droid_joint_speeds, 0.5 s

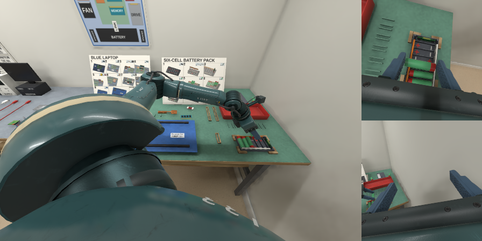R joints 30 126 -12 139 24 -12 -92, 431 -264 435, 93 35 -11, 37 -89 28, 110. L joints 76 53 -88 100 -109 41 13, 570 166 88, 52 -43 -74, -64 -77 0, 64. Torso joints 355. Base. Head 53 42. Camera 80 66 489, 44 59 -67, 80 -60 0

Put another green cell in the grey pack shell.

[0.00, 0.00, 0.00, 0.00, 0.00, 0.00, 0.00, 0.00, -0.09, -0.17, -0.01, -0.12, -0.19, -0.05, 0.15, 0.52, 0.000, 0.000, 0.000, 0.000, 0.00, 0.00]
